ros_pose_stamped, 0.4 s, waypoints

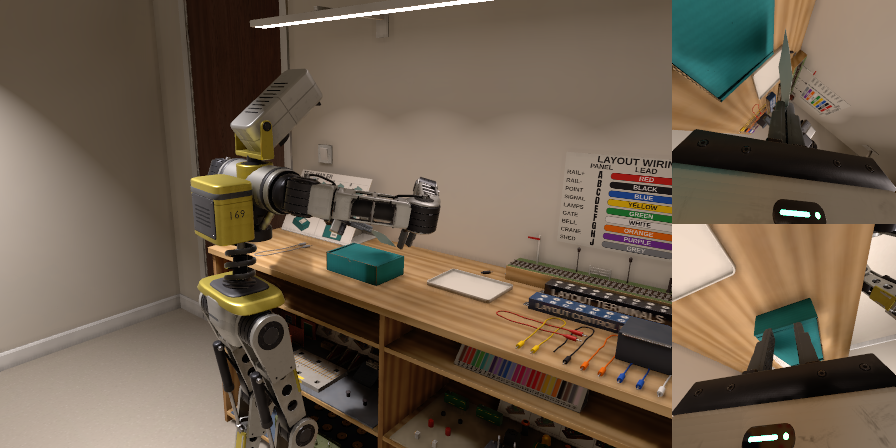R 484 -165 151, 0 37 -93, -100 0 0, 28. L 452 -24 177, 68 -62 -39, 51 2 86, 0. Base. Camera -676 -1264 647, 60 76 -26, 78 -62 -1
right_pose: {position: {x: 0.4835, y: -0.1651, z: 0.1508}, orientation: {x: -0.695, y: 0.693, z: 0.134, w: 0.136}}
right_gripper: {position: 0.0281}
left_pose: {position: {x: 0.4524, y: -0.0235, z: 0.1767}, orientation: {x: 0.690, y: 0.466, z: 0.128, w: 0.539}}
left_gripper: {position: 0.0003}
base: {forward: 0.0000, left: 0.0000, turn_left: 0.000}

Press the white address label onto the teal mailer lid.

right_pose: {position: {x: 0.4825, y: -0.1661, z: 0.1508}, orientation: {x: -0.695, y: 0.693, z: 0.134, w: 0.137}}
left_pose: {position: {x: 0.4524, y: -0.0245, z: 0.1768}, orientation: {x: 0.690, y: 0.466, z: 0.128, w: 0.539}}
left_gripper: {position: 0.0004}
base: {forward: 0.0000, left: 0.0000, turn_left: 0.096}
